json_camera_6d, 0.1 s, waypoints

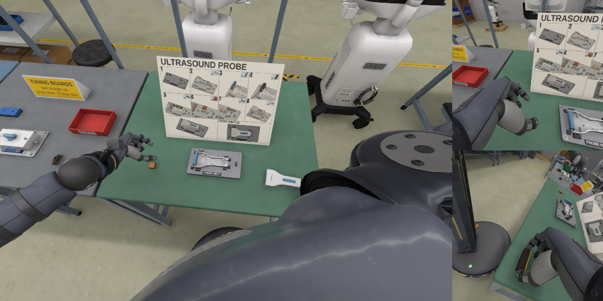R 282 180 636, -2 66 75, -100 -9 5, 30, tips 15 15 125, 15 78 126, 6 44 74, -10 40 66, -22 39 60. L -243 -1 618, 54 21 82, 37 81 -45, 24, tips 15 -20 125, 15 -74 125, 6 -43 74, -10 -40 66, -22 -39 60. Base. Head -28 61. Camera 666, 0 -48 -88
{"right": {"position": [0.282, 0.180, 0.636], "rotation": [-0.095, 0.746, -0.660, -0.995, -0.085, 0.047], "gripper": 0.030, "thumb": [0.015, 0.015, 0.125], "index": [0.015, 0.078, 0.126], "middle": [0.006, 0.044, 0.074], "ring": [-0.010, 0.040, 0.066], "little": [-0.022, 0.039, 0.060]}, "left": {"position": [-0.243, -0.001, 0.618], "rotation": [0.757, -0.543, -0.362, 0.369, 0.814, -0.449], "gripper": 0.024, "thumb": [0.015, -0.020, 0.125], "index": [0.015, -0.074, 0.125], "middle": [0.006, -0.043, 0.074], "ring": [-0.010, -0.040, 0.066], "little": [-0.022, -0.039, 0.060]}, "base": [0.000, 0.000, 0.000], "head": [-0.491, 1.068]}

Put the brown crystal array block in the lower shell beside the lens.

{"right": {"position": [0.282, 0.180, 0.636], "rotation": [-0.109, 0.748, -0.655, -0.994, -0.098, 0.053], "gripper": 0.014, "thumb": [0.016, 0.030, 0.123], "index": [0.016, 0.064, 0.124], "middle": [0.006, 0.044, 0.071], "ring": [-0.010, 0.040, 0.063], "little": [-0.021, 0.039, 0.057]}, "left": {"position": [-0.244, -0.001, 0.617], "rotation": [0.756, -0.549, -0.356, 0.378, 0.811, -0.447], "gripper": 0.024, "thumb": [0.015, -0.020, 0.125], "index": [0.015, -0.075, 0.125], "middle": [0.007, -0.044, 0.074], "ring": [-0.010, -0.041, 0.066], "little": [-0.022, -0.039, 0.060]}, "base": [0.000, 0.000, 0.000], "head": [-0.484, 1.067]}
